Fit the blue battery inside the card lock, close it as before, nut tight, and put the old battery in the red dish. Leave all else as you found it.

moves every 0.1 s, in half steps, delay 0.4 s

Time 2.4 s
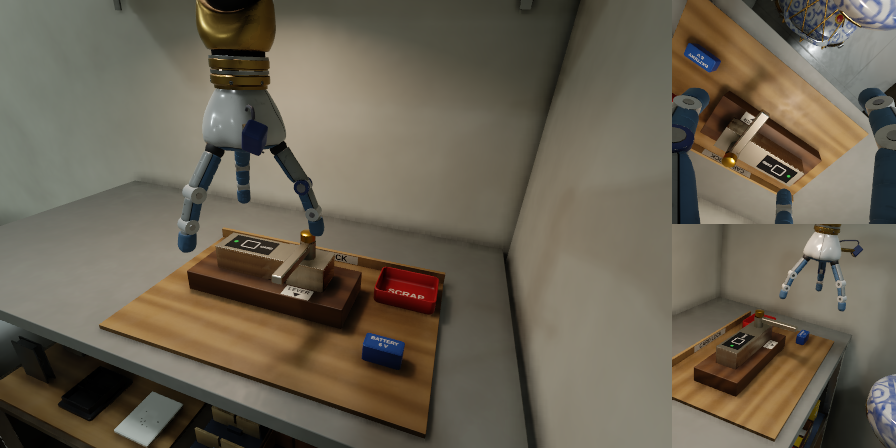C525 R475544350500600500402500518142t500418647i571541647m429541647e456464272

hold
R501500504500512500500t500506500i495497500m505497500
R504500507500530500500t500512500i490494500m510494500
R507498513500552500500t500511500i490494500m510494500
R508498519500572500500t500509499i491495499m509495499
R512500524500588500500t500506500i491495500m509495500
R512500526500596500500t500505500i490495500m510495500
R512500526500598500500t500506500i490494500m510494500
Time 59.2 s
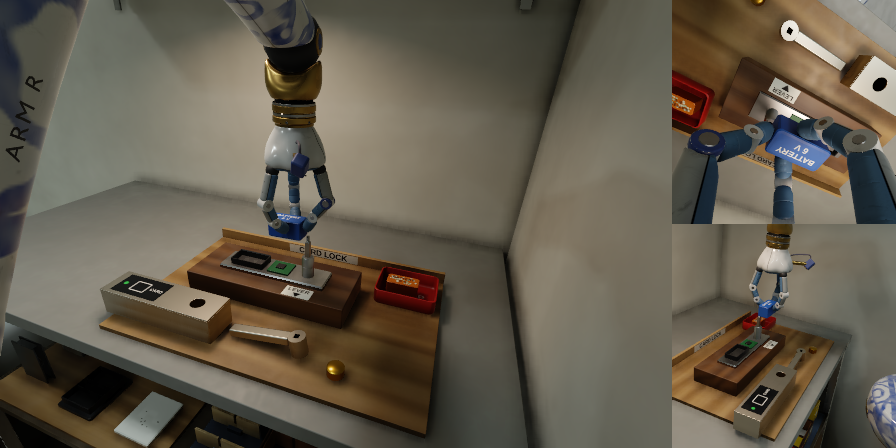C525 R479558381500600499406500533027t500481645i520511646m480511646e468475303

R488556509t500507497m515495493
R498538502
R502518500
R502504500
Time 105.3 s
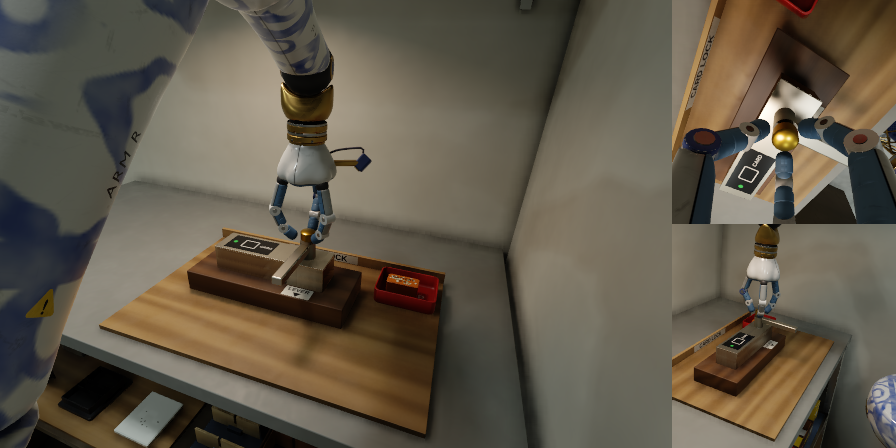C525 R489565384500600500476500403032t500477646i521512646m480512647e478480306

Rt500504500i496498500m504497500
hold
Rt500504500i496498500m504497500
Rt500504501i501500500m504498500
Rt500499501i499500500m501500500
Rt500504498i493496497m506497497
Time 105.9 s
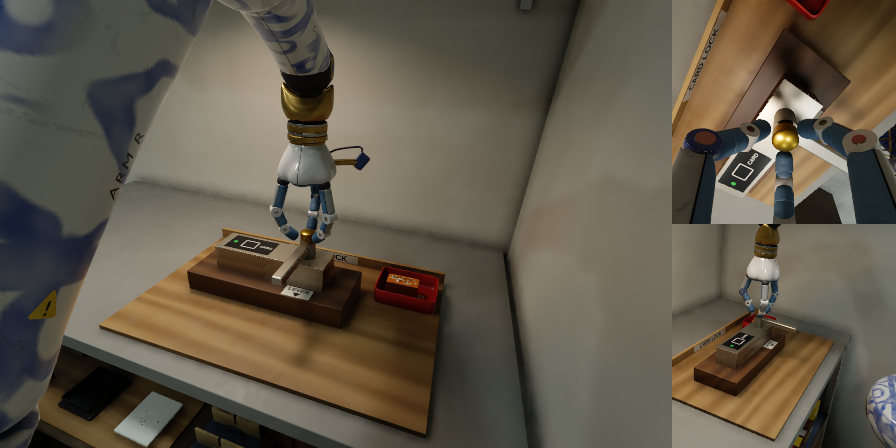C525 R489565384500600500477500403027t500479646i519511646m482510647e478480306

Rt500508496i487493494m511494494
R502500500500506500500t500507497i489494495m510494495
R502500500500544500500t500507496i489493494m511494494
R500498500502586500500i489494495
R500498500502606500500t500508496m511493494
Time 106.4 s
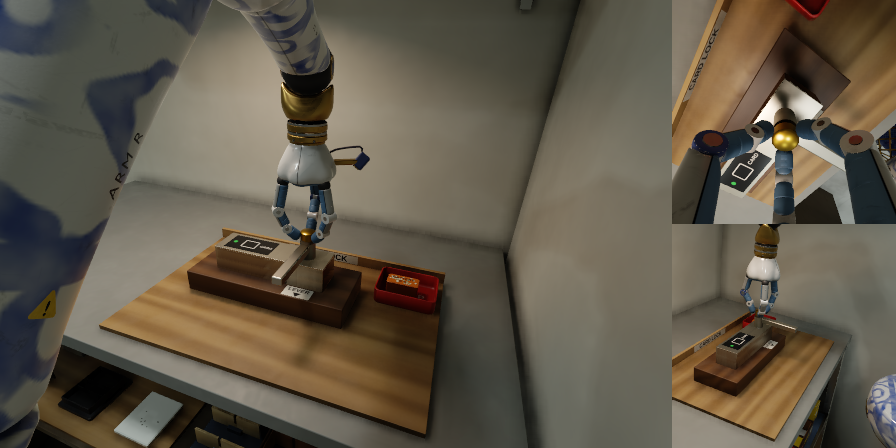C525 R489565384500600500477500403022t500481646i518510647m484509647e478480306

R502498500500608500500t500509496i487493493m512492493
R502498500500608500500t500511495i485492492m514491492
R500498498500608500500m515491492
R500498498500608500500i485492492
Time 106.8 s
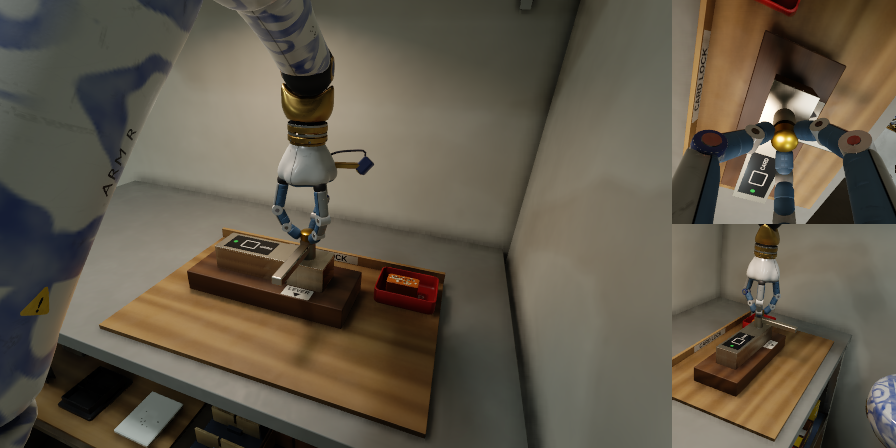C525 R489565384500600500438500422021t500481646i517509646m485509646e475479307

R500498500500608500500
R500498500500606500500
R500498498500606502500
R500498498500608500500
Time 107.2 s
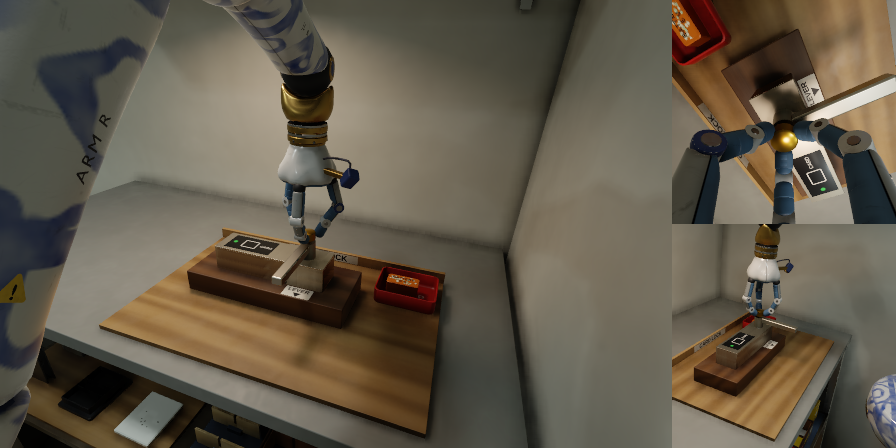C525 R489565384500600500400500493020t500481646i516509646m485508646e471479308

R500498498500608500500
R500498498500608500500
R500496498500608500500
R500498500500608500500
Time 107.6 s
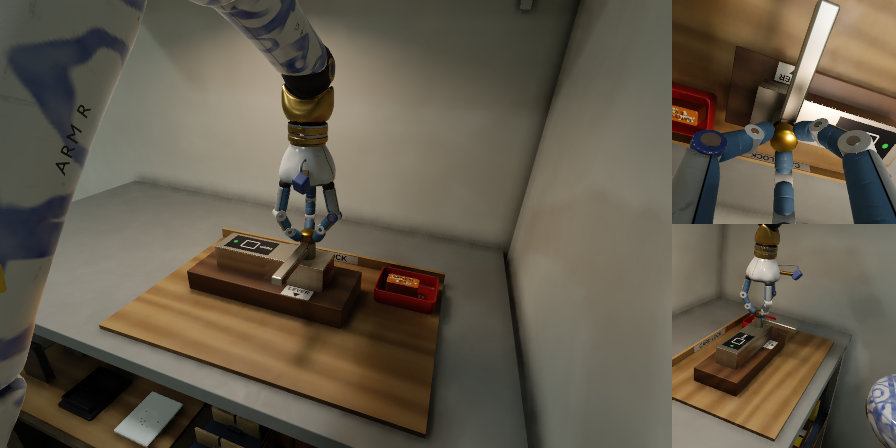C525 R489565384500600500434500575020t500481646i516509646m485509646e468479309

R500498500500608500500m515490491
R500496498500606500500
R498498498502606500500
R498498500502608500500
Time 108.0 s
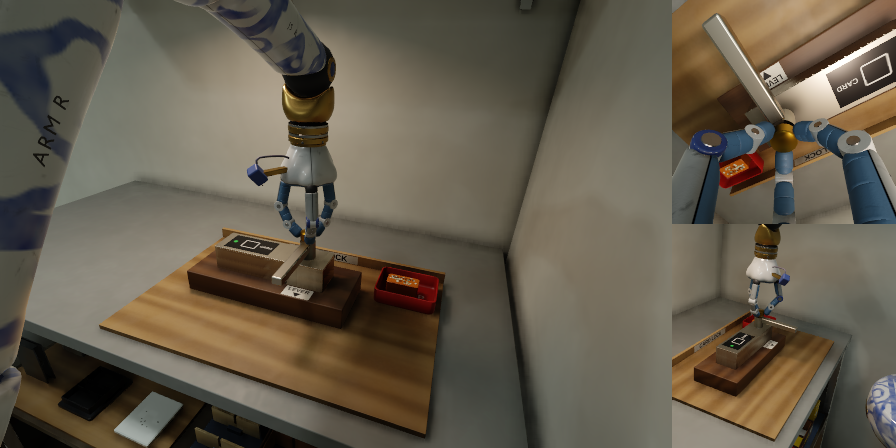C525 R489565384500600500501500600020t500481646i516509646m485509646e464479310

R498496500500608502500
R498496500500608502500
R498498500500608500500
R498498500500608500500
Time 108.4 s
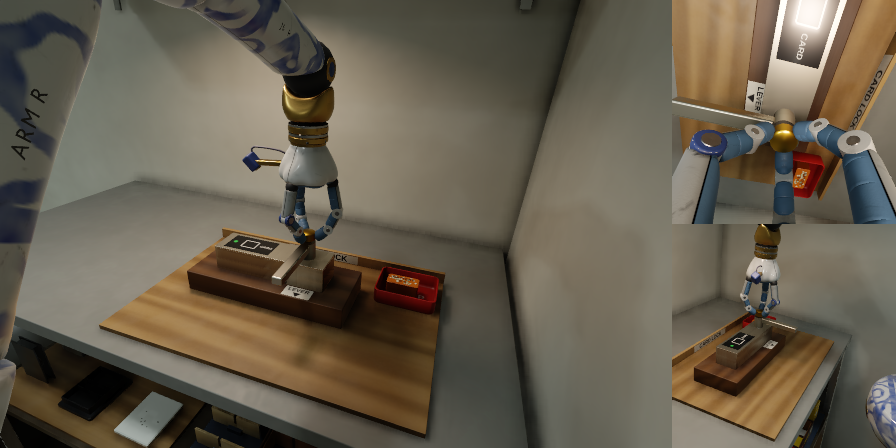C525 R490566384501600500573499568020t500482646i516509646m485509646e460480311

R500498500500606500500i486493493m514489491
R500498500500606500500
R498496500502608500500
R498496500502608500500
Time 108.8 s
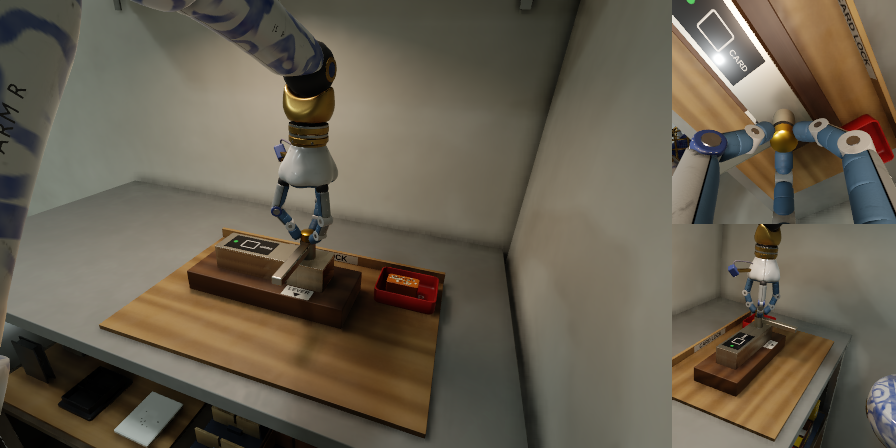C525 R490566384500600500600500492020t500481646i516509646m485508646e456481313

R500498502500608500500
R500498502500608500500
R500498500500606500500
R500498500500606500500
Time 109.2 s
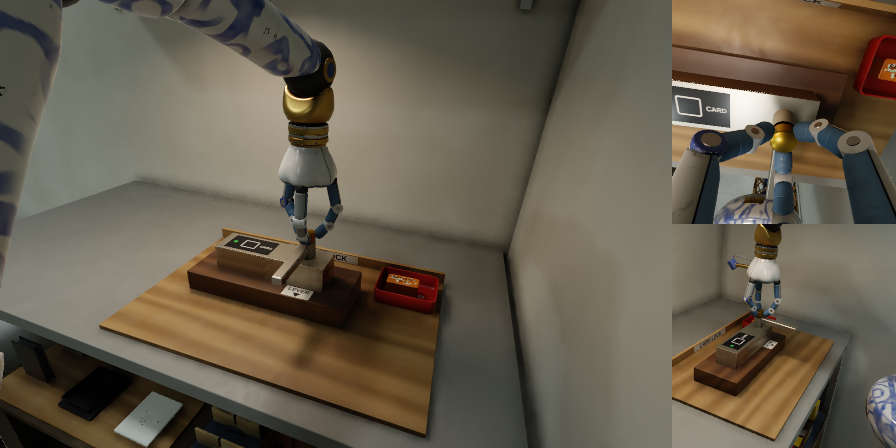C525 R489565384500600500562500421020t500481646i516509646m485508646e451482315

R500496500500600500500e473516514
R500496500500562500500
R500498500500522500500
R502498500i486491492
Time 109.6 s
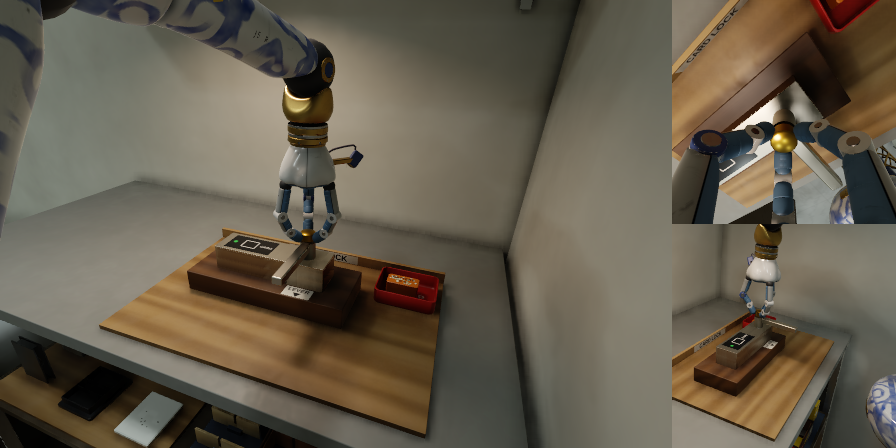C525 R489566384500600500485500401020t500482646i516510646m485508646e447484317

Rt499509496i489492494m512492493
Rt499507497i492494496m510494495
Rt499508497i490493495m512493494
R502498500500502500500t500504498i495496497m506496497
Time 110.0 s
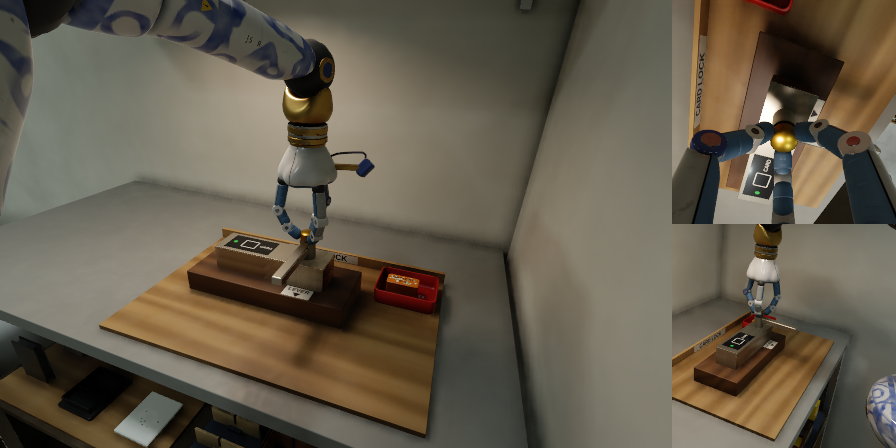C525 R489566384500600500449500414020t500481646i516510646m485507646e444486318

R502498500500504500500t500501500i499500500m501500500e489506505
R500498500500504500500t500499500i501500500m499500500e485508507
Rt500499500i502501500m500500499
R500500500500494500500t500498499m499500499
R500500500500480500500t500498499i502501499m498501499
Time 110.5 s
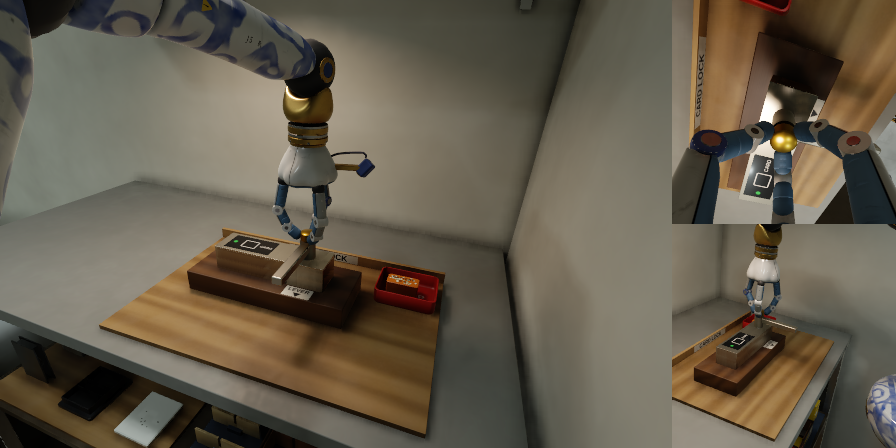C525 R490565384500600500447500415022t500481646i516510646m483508647e443486319

R500498500500452500500i501501500
R500498500500420500500
R498500500500402500500t500499501i501500501m498501501
R500500500500396500500m498502501
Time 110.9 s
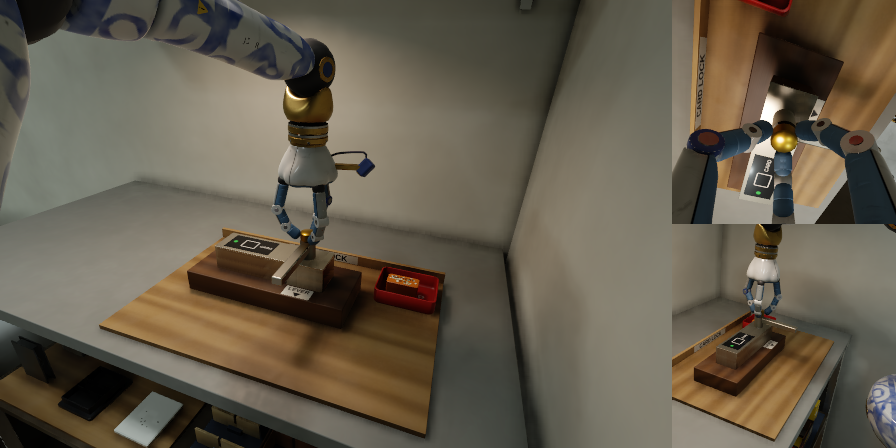C525 R489565384500600500453500412026t500478646i518511646m482509646e443487319

R500498500500394500500i501500501
R500498500500394500500t500499500i501500500
R498500500500394500500
R498500500500394500500
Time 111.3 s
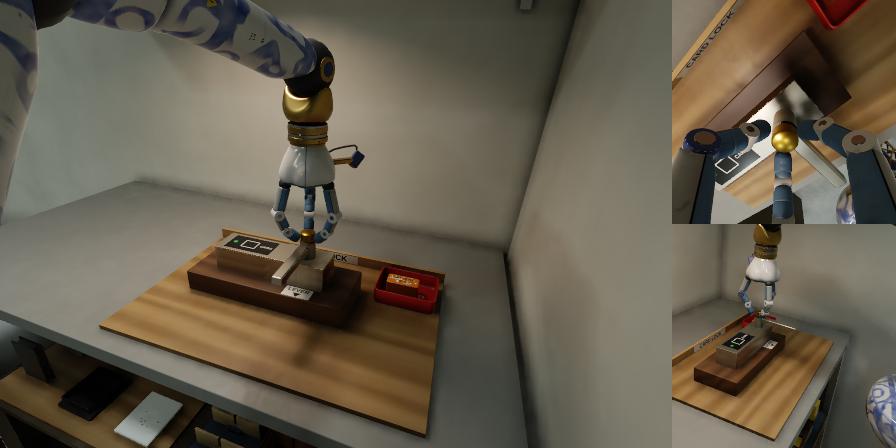C525 R489565384500600500520500402030t500477646i520512646m480510646e447484317

R500498500500394500500
R500500500500394500500
R500500500500394500500
R500498500500396500500
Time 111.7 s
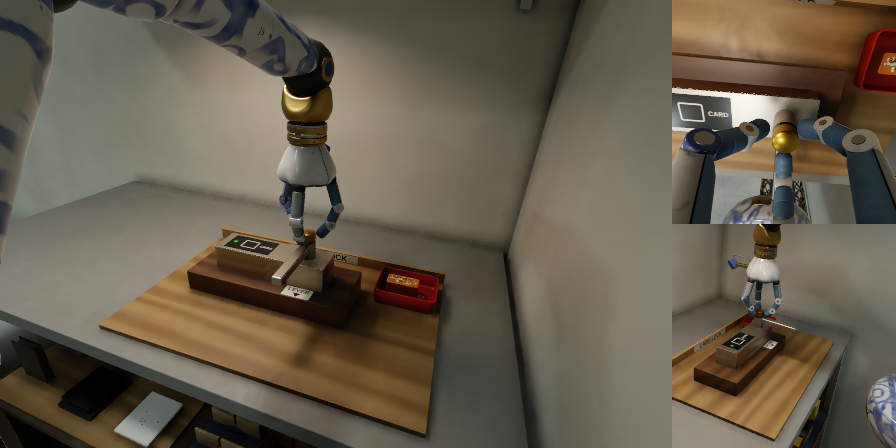C525 R489565384500600500590500456032t500476646i520512647m479511646e452482315

R500500498500396500500
R500500500500394500500
R500498500500394500500
R500498500500394500500
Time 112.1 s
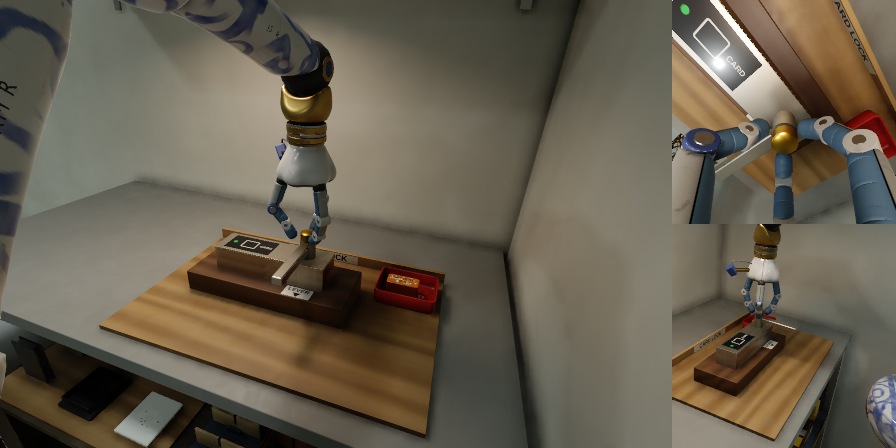C525 R489565384501600500597499525032t500476646i520512647m479511646e457480313

R500500500500394500500
R500500500498394500500
R500500500498394500500
R500500500500394500500
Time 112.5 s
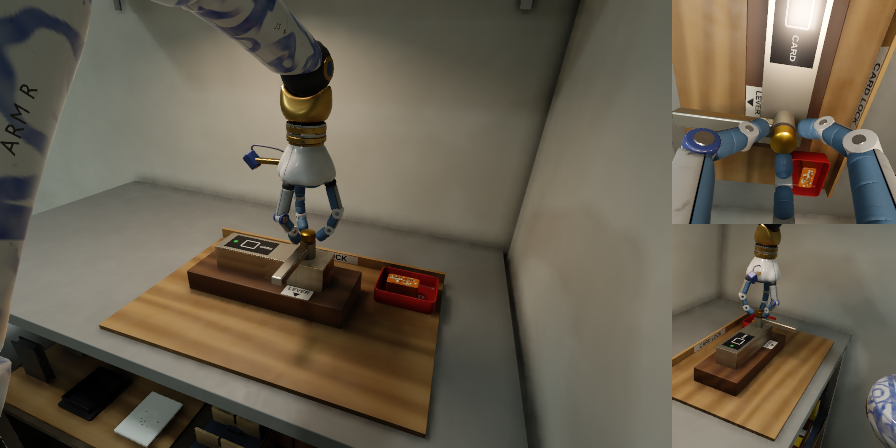C525 R489565384500600501548499588032t500476646i520512647m479511646e461479311

R500500500500394500500
R502500500500396500500
R502500500500396500500e509500496
R500500500500394498500
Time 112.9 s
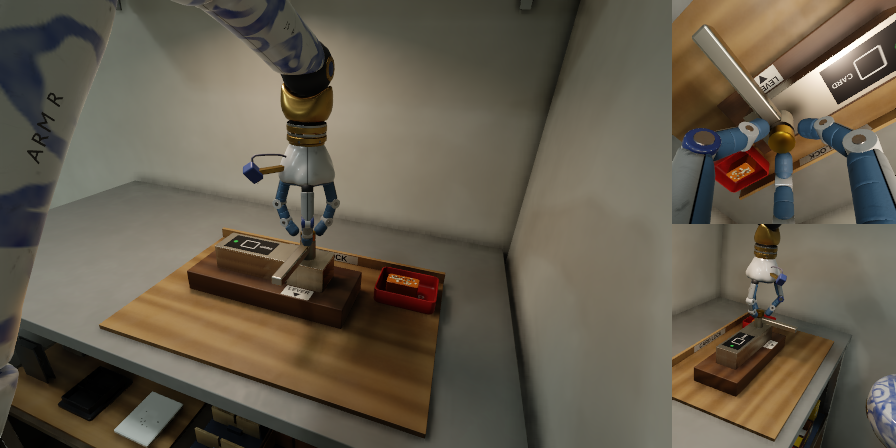C525 R489565384500600500469500595032t500476646i520512647m479511646e465479310

R498500500500394498500
R500500500500394500500
R500500500500394500500
R500500500500394500500
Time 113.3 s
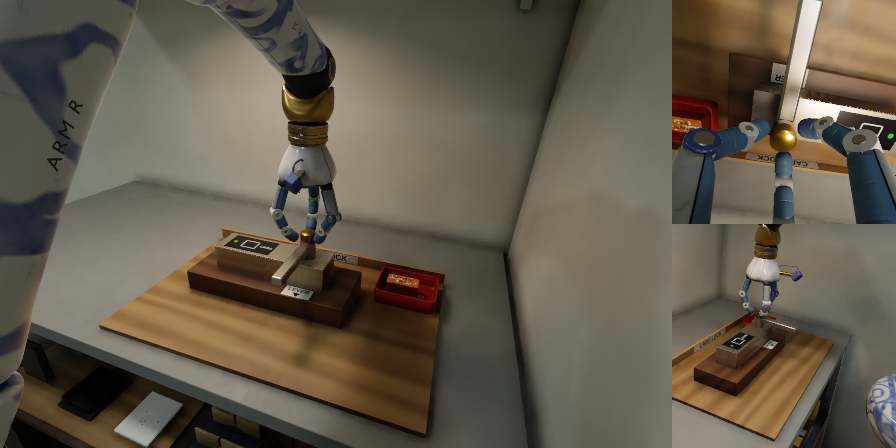C525 R489565384500600500410500544032t500476646i520512647m479511646e468479309

R500500500500394500500
R502498500500396500500
R500498498500394500500
R500500498500394500500
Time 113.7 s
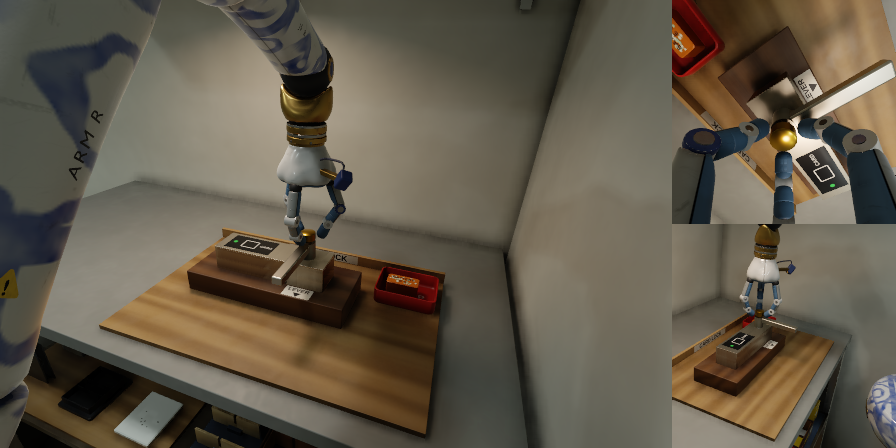C525 R489566384500600500407500465032t500476646i520512647m479511646e473479308

R500500500500418500500e523504495
R500500500500462500500
hold
R500500500
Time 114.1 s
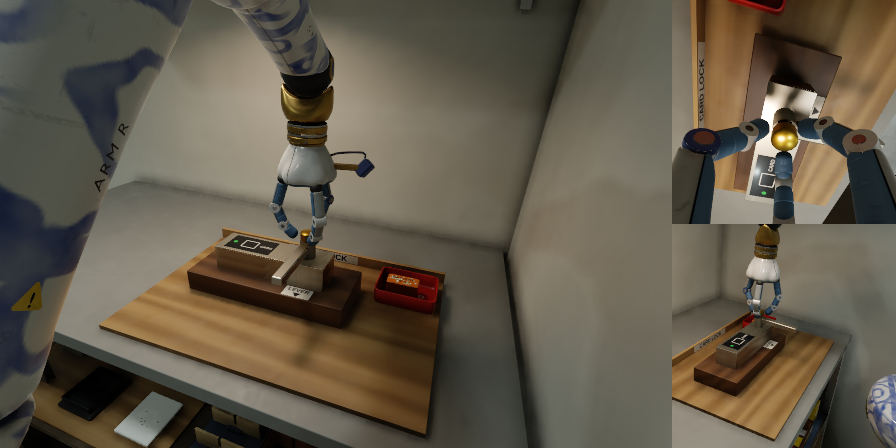C525 R489565384500600500461500408032t500476646i520512647m479511646e477480307

hold
Rt500504500i496498500m504498500
hold
Rt500504500i496498500m504498500
Rt500504500i500500499m504498500
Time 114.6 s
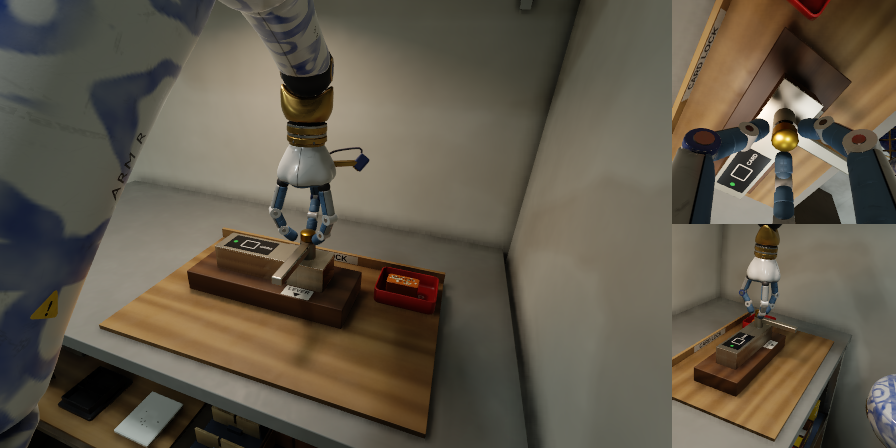C525 R489565384500600500477500403032t500476646i520512647m479511646e479480306

Rt500504500m504498500
Rt500501500i499499500m501500500
Rt500507497i488493496m509495495
Rt500513493i481489490m517490490
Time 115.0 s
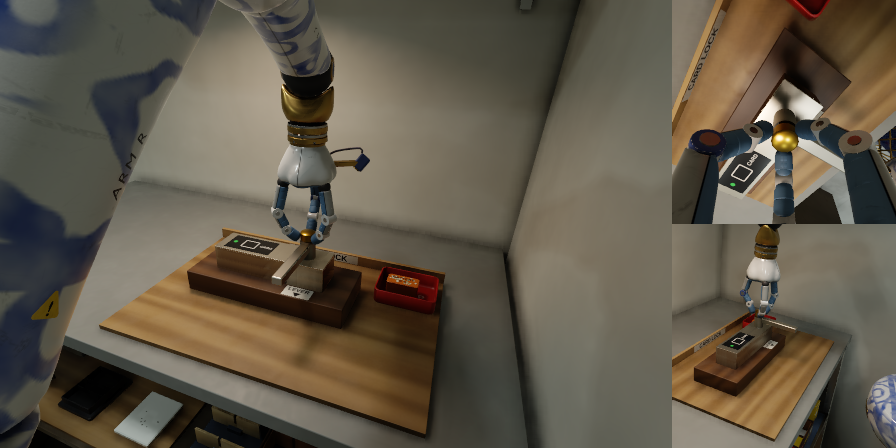C525 R489565384500600500477500403023t500481647i519511646m484509647e479480306

R500500500500522500500t500514493i481489489m517490489
R500498500500564500500i481490489
R500496500500594500500m517490489
R500496500500602500500t500514493i480489488m519490489
R500496498500602500500t500516491i478487486m521489487
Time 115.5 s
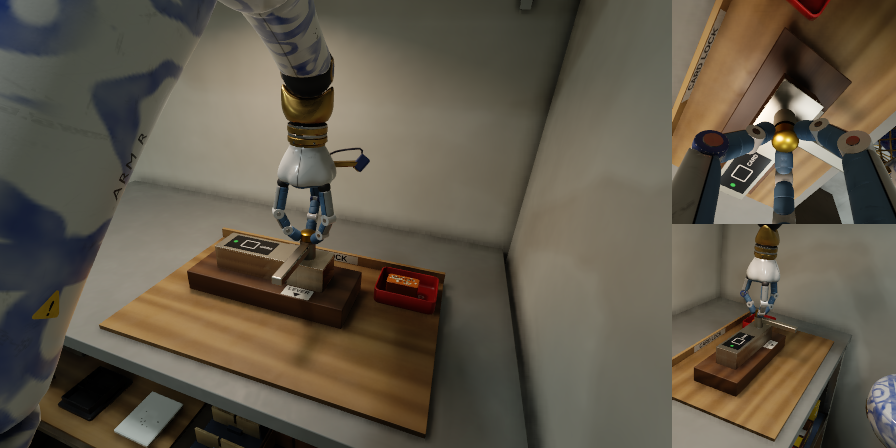C525 R489566384500600500471500404019t500483646i517509646m486508646e479480307

R500496498500602500500t500518490i476486484m523488485
R498496498500602500500
R498496498500602500500m523489485
R498496498500602500500
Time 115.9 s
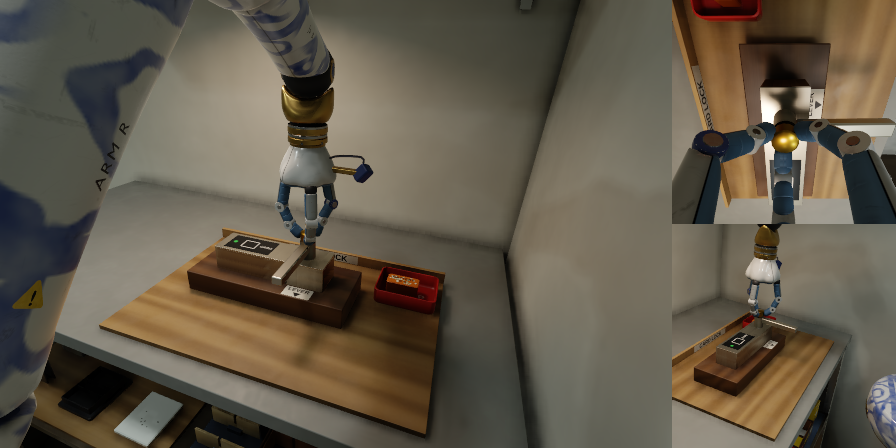C525 R489566384500600500414500450019t500483646i516509646m486507646e475479307

R498496498500602500500
R498496498500602502500
R498496498502602502500
R496496499500602500500
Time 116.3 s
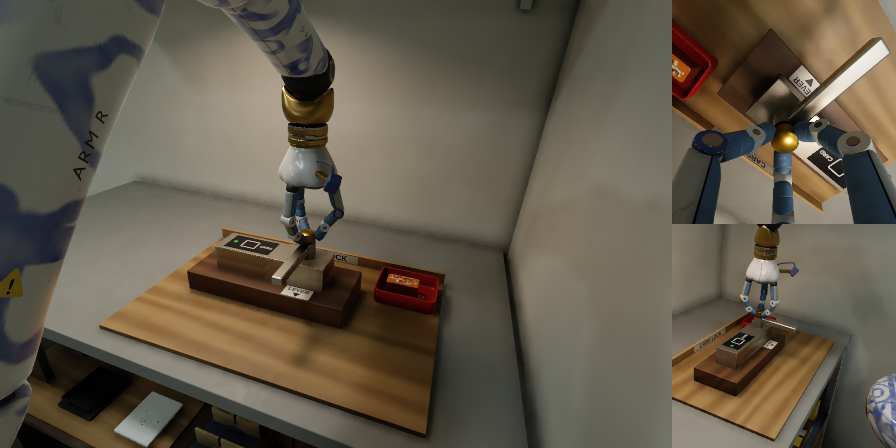C525 R489566384500600500403500525019t500483646i516509646m486507646e471479308

R496496499500602500500i477485485m524490485
R496496501500602500500
R496496501500602502500
R496496501502602502500
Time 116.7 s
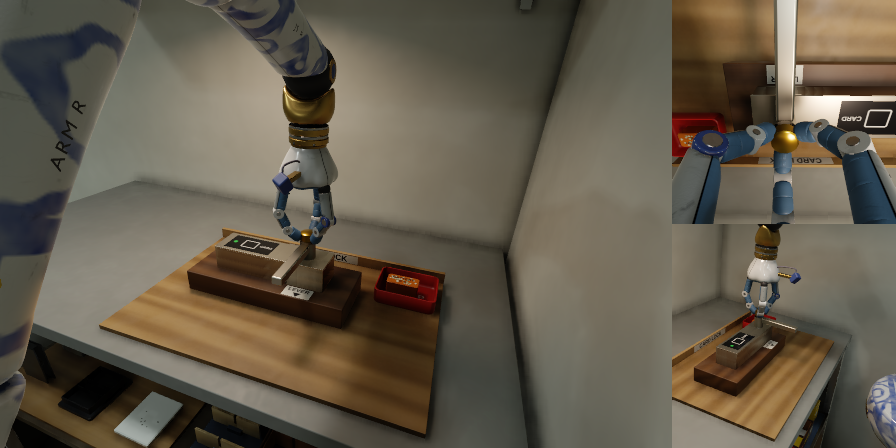C525 R490566384500600500449500586019t500483646i515510646m485507646e467479309

R496496501502602500500
R496496501500602500500
R497496503500602500500
R497496503500602500500
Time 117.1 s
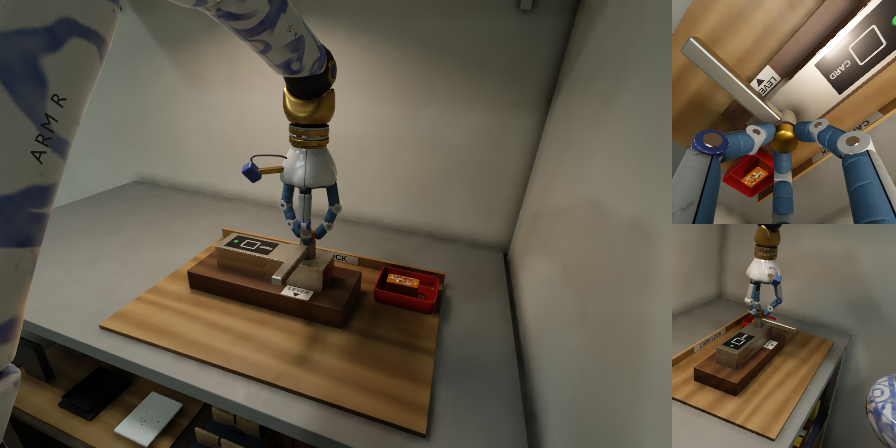C525 R490566384500600500525500597018t500483646i516509646m486507646e464479310

R497496503502602500500
R497496503502602500500
R498496502502602500500i478484485m525491485
R499496504500602500500
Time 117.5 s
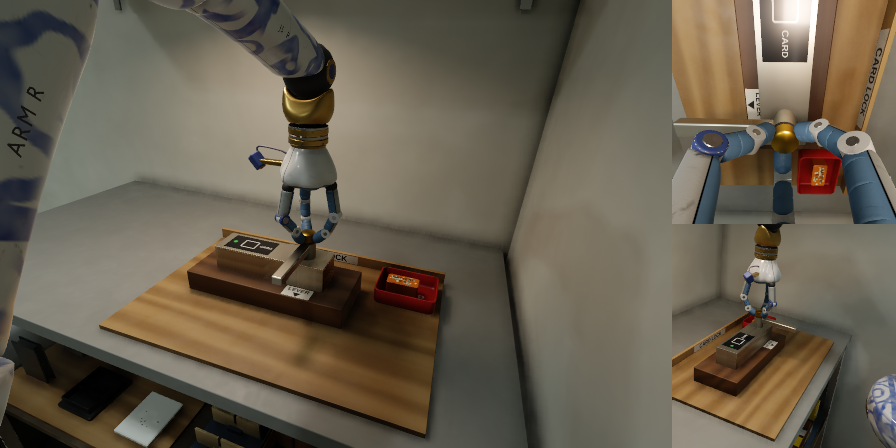C525 R489566384500600499586500551018t500483645i516509646m486507646e460480312

R499496504500602500500
R500496502502602500500
R500496502502602500500
R500496502500602500500e474512512
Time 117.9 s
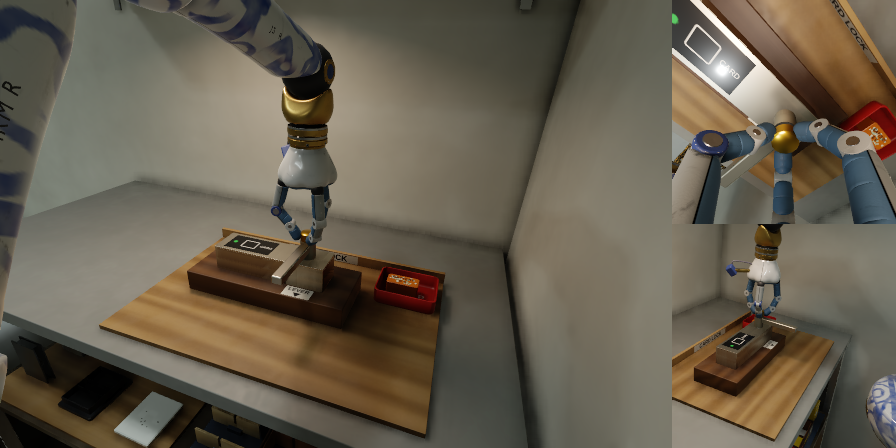C525 R489566384500600500597500476018t500483645i516509646m486508646e456481313

R500496500500602500500
R500496500500592500500
R502496500500572500500i475486485m522489486
R502496500500556500500
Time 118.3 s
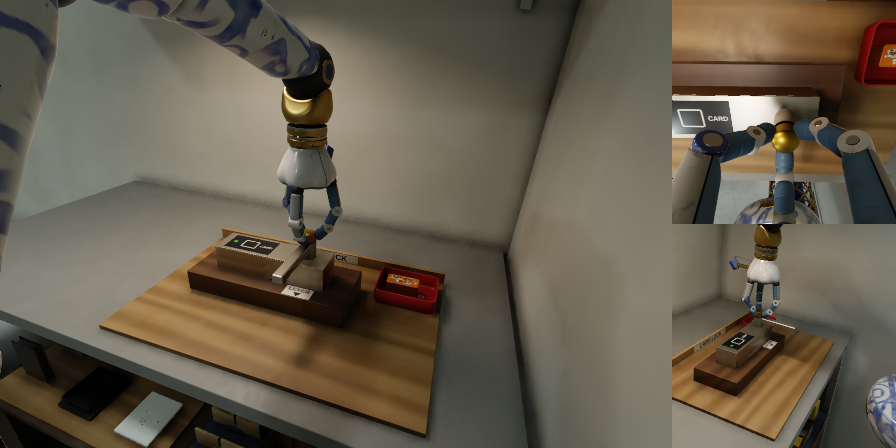C525 R489566384500600500552500415018t500483645i517508646m487508645e451482315

R502496498500552500500
R502496498500552500500i474487484m521489486
R502496498500552500500
R502496498500552500500
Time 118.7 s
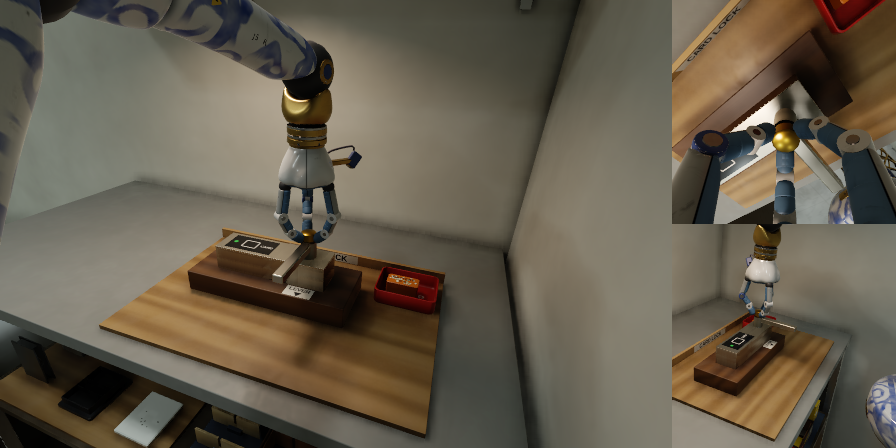C525 R489566384500600500497500400019t500483645i518508646m488508645e447484317

R501498496500552502500e471520517
R499498496500540502500i473489484m520486486e458530524
R498496498500518500500i473492484m520484485
hold
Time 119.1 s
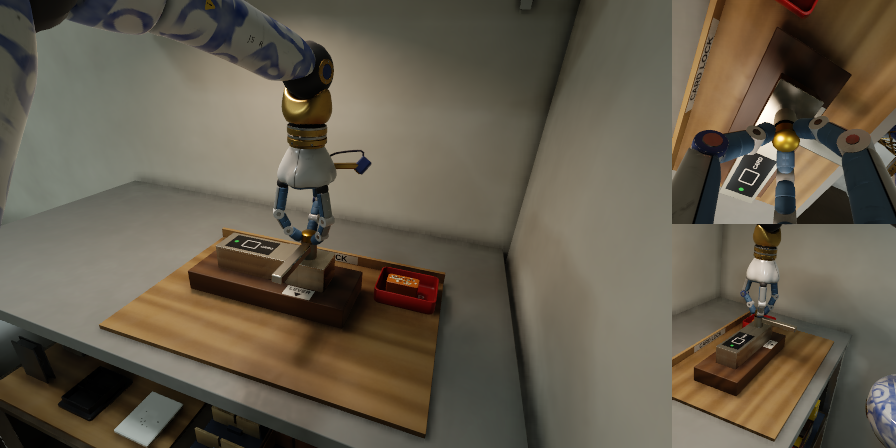C525 R489566384500600500453501412019t500483645i519506646m489510645e445485318

Rt501518491i471494484m518482486
R500498500
Ri471495484m518482485
hold
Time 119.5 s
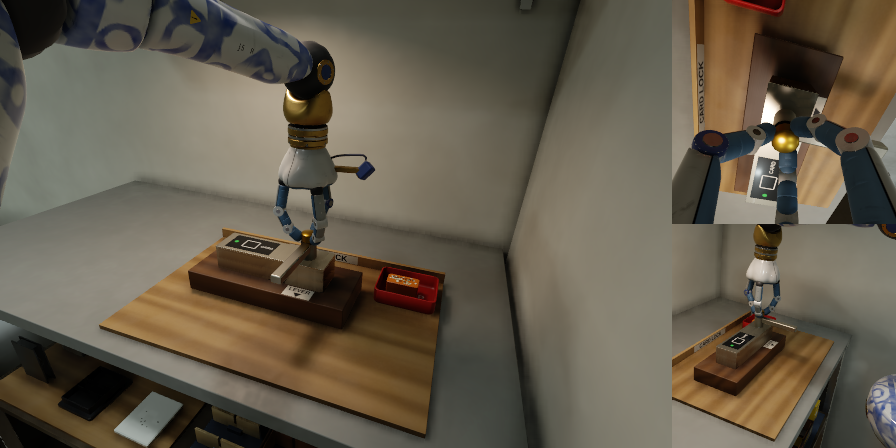C525 R490566384500600501442501418019t500483645i518505646m489511645e439489321

Rt501517491m518481485
Rt501517491i471495485
Rt501512494i479495490m515488490
R500500500t500504499i494499498m505496498
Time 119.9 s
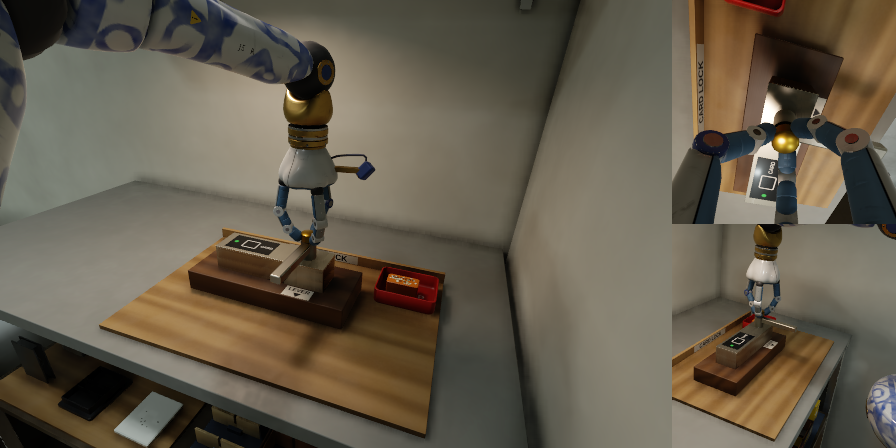C525 R490566384500600500442500418019t500483645i518506646m488511646e440489321

Rt500499500i501500500m500501500
Rt500499500i501500500m499500500
Rt500498500i501501500m499500500
Rt500498499i501501499m498500499
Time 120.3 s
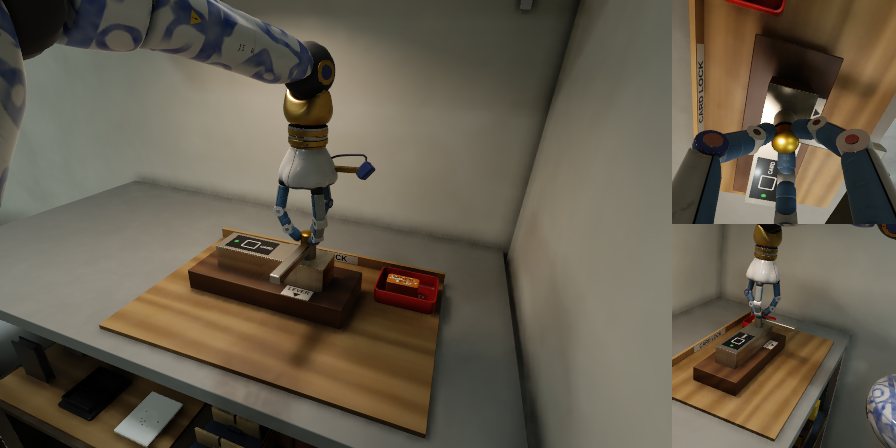C525 R490566384500600500443500418020t500483646i518507646m487511646e440489321

R500494498t500494500i505504500m493503500
R500476498t500488500i509508500m487505500e495498497
R500456498t500484501i513511501m484507501e493498495
R497430495t500482500i514511500m483508500e494494491
R497408488t500482500i515510500m483508500e495488487
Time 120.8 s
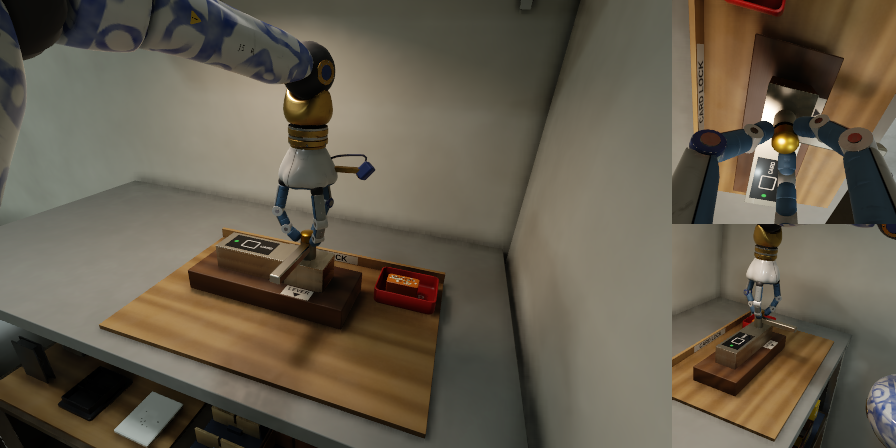C525 R490566384500600500442500418027t500479646i521508646m483513646e440489321

R494396481t500484500i514509500m485508500e494484483
R493396477i509506500e496484482
R493412477e499488486
R493434479e500492490
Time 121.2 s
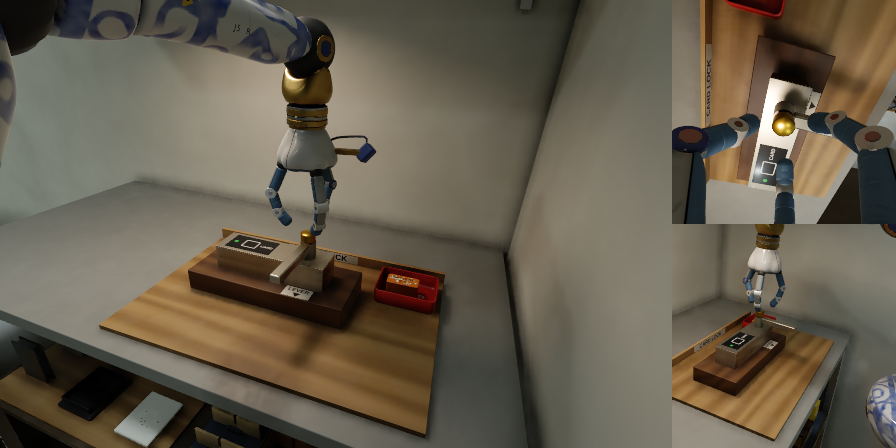C525 R489551383500600501442501418069t500457646i537521647m464521647e438487319

R495458485
R498476490
R499490496
hold
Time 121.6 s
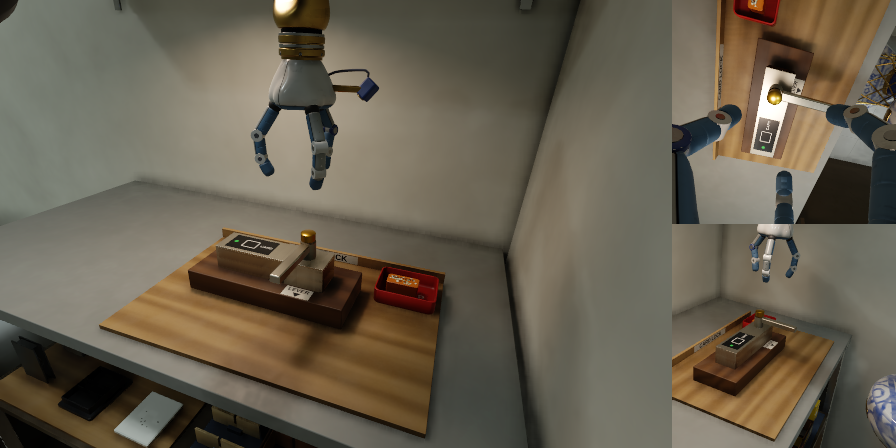C525 R488533379500600501442501418089t500447646i545526647m455526647e437484315

R500500500
hold
hold
hold
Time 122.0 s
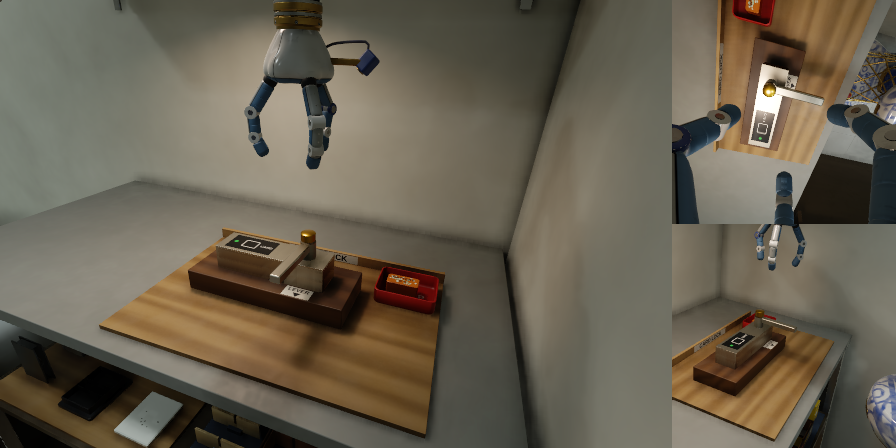C525 R487529377500600501442501418090t500447646i546526647m454527647e437484314

hold
hold
hold
hold
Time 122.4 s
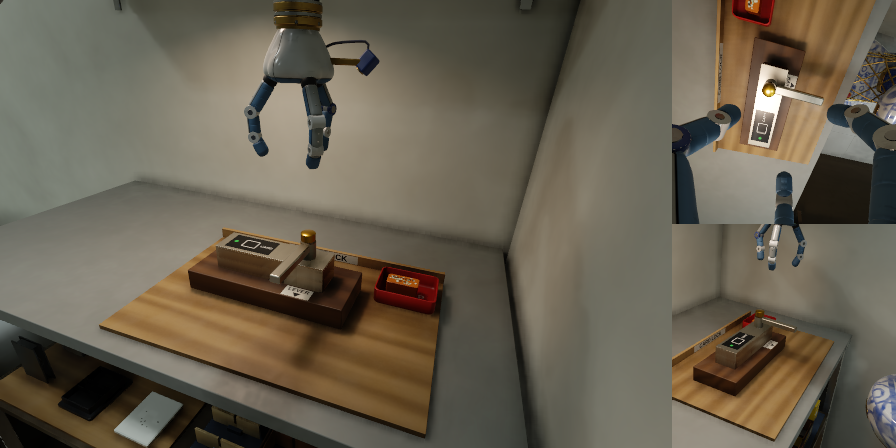C525 R487529377500600501442501418090t500447646i546526647m454527647e438484314

hold
hold
hold
hold
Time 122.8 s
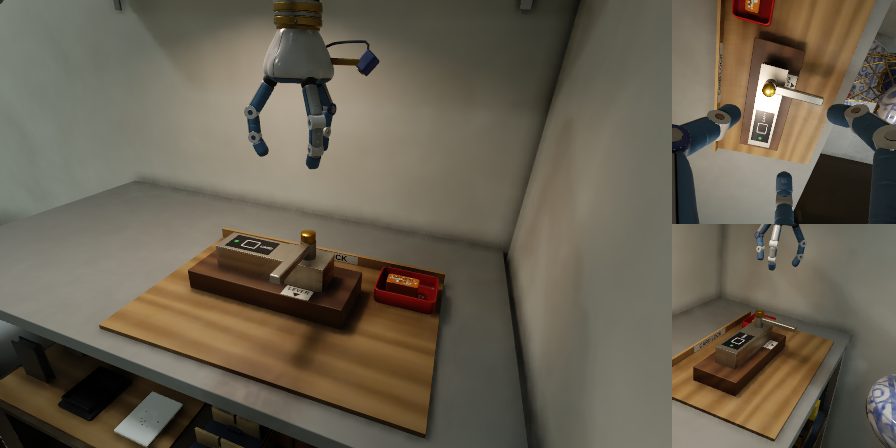C525 R487529377500600501442501418090t500447646i546526647m454527647e438484314

done
